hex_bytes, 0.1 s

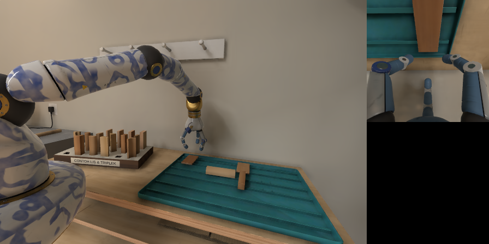R 64 246 873, 6 98 20, -64 -11 76, 68, tips 0 -42 147, 36 21 146, -36 21 147. Base. Camera 314, 0 15 99, 100 -3 0

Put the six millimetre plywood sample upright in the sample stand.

800800800800800800850800800800800800800800800800800800800
